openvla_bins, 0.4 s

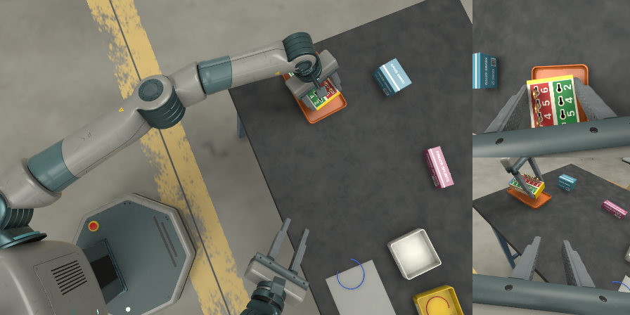R 144 176 839, 41 -63 66, 86 50 -5, 40. L 257 -177 999, 45 23 86, -77 60 24, 80. Camera 1038, 0 -11 -99

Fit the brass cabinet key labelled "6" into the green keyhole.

128 128 128 128 128 128 79 128 127 128 129 128 129 139
